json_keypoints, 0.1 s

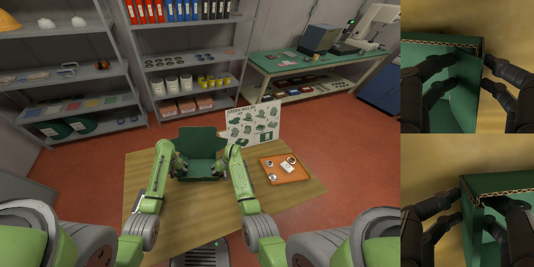R 463 -95 29, 1 20 -98, -5 98 20, 7, tips 19 -14 144, 18 9 143, -18 9 143, -18 -13 144. L 456 127 58, 0 -18 -98, -4 98 -18, 31, tips 18 27 146, 18 -21 145, -18 -21 145, -18 26 145. Base. Camera 110 2 812, 65 1 -76, 2 -100 0
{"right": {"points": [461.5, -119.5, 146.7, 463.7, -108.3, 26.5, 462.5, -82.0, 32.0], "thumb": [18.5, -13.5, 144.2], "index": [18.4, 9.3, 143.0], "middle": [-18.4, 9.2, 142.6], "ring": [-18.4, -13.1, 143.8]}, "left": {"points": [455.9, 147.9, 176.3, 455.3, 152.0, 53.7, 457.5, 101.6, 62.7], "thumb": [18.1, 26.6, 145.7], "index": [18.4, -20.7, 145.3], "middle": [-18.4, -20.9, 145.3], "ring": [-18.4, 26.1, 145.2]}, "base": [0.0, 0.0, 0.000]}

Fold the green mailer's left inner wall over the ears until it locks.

{"right": {"points": [461.8, -119.6, 146.1, 463.5, -104.7, 26.6, 462.6, -85.2, 30.7], "thumb": [18.5, -11.5, 143.2], "index": [18.4, 3.9, 141.0], "middle": [-18.4, 3.7, 139.9], "ring": [-18.4, -9.1, 142.8]}, "left": {"points": [455.8, 150.8, 169.1, 455.5, 147.4, 47.8, 457.1, 111.9, 54.2], "thumb": [18.1, 20.4, 144.9], "index": [18.4, -10.7, 143.3], "middle": [-18.4, -11.0, 143.2], "ring": [-18.4, 17.6, 144.2]}, "base": [0.1, 0.0, 0.000]}
